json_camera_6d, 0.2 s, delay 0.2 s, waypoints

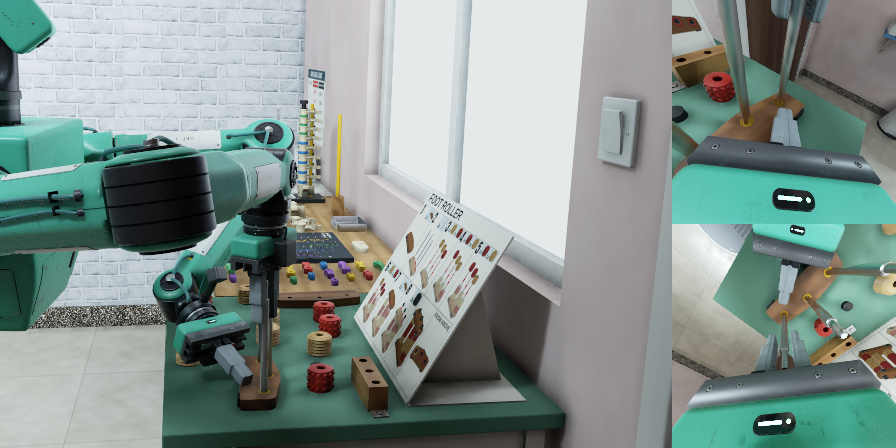R -106 130 1224, -3 98 20, 46 -16 87, 21. L -143 234 1271, 60 54 -59, -75 12 -65, 0. Camera 523, 3 -98 -20
{"right": {"position": [-0.106, 0.130, 1.224], "rotation": [-0.888, -0.115, 0.446, 0.460, -0.164, 0.873], "gripper": 0.021}, "left": {"position": [-0.143, 0.234, 1.271], "rotation": [0.282, -0.833, -0.475, -0.748, 0.119, -0.653], "gripper": 0.000}}

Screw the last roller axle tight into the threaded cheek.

{"right": {"position": [-0.106, 0.130, 1.223], "rotation": [-0.920, 0.049, -0.388, -0.390, -0.195, 0.900], "gripper": 0.021}, "left": {"position": [-0.142, 0.240, 1.274], "rotation": [0.297, -0.822, -0.487, -0.748, 0.117, -0.654], "gripper": 0.000}}
